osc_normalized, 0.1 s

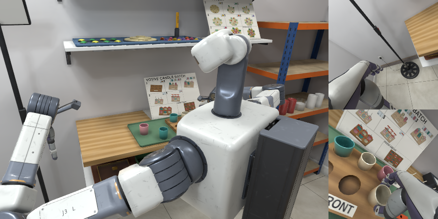R 510 -625 60, 1 0 -100, 89 -46 0, 46, tips 15 14 124, 24 76 125, 7 75 125, -10 42 56, -22 42 51. L 539 316 236, 0 0 -100, -100 0 0, 96, tips 15 12 123, 21 -106 124, 4 -106 125, -12 -107 122, -28 -104 102. Base. Camera -207 527 675, 62 -68 -39, -73 -68 2

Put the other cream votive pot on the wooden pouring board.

[0.000, 0.000, 0.000, 0.000, 0.000, 0.000, 0.34, 0.000, 0.000, 0.000, 0.000, 0.000, 0.000, 0.000, 0.000, 0.000, 0.000, 0.000, 0.000, 0.000, 0.000, 0.000, 0.000, 0.000, 0.000, 0.000, 0.000, 0.000, -1.00, 0.000, 0.000, 0.000, 0.000, 0.000, 0.000, 0.000, 0.000, 0.000, 0.000, 0.000, 0.000, 0.000, 0.000, 0.000, 0.000, 0.000, 0.000]
